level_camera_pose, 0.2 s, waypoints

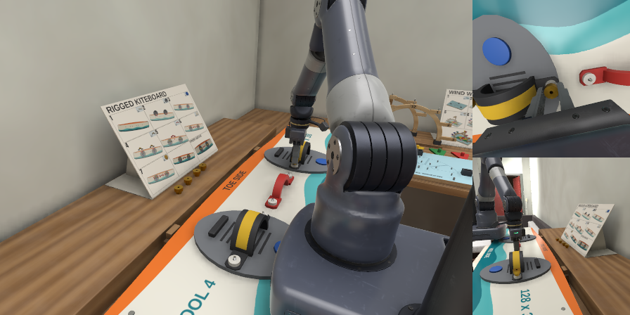R 225 422 930, 0 100 0, -31 0 -95, 27. Base. Camera 477, 1 42 91, 100 -3 0
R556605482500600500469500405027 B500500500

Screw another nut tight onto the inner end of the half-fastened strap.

R556606482500600499426500433015
